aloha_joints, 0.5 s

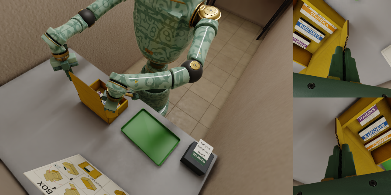R joints 68 18 -44 65 98 -120 9, 608 -155 204, 9 21 -97, -89 45 2, 2. L joints 86 23 -82 65 112 -92 7, 607 119 205, 10 -21 -97, 88 47 -1, 2. Torso joints 361. Base. Camera 833 430 876, -48 -27 -84, -61 79 9
[1.495, 0.396, -1.425, 1.143, 1.962, -1.613, 0.121, 0.02, 1.192, 0.308, -0.770, 1.131, 1.704, -2.092, 0.154, 0.02, 0.361, 0.000, 0.000, 0.000]

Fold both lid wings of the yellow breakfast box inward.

[1.543, 0.424, -1.528, 1.282, 1.884, -1.533, 0.589, 0.03, 1.161, 0.340, -0.815, 1.278, 1.652, -2.075, 0.610, 0.04, 0.361, 0.000, 0.000, 0.000]
